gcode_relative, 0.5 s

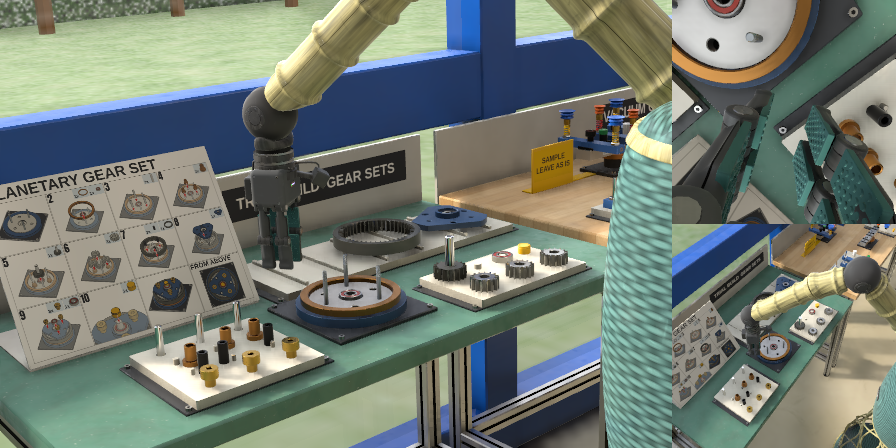R 782 -53 129, 0 -1 -100, -32 95 -1, 28. Camera -224 1076 615, 59 -75 -28, -79 -61 -6

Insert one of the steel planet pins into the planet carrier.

G91 G1 X32.0 Y69.9 Z-16.3 A-0.1 B-0.1 C-16.7 S28.4
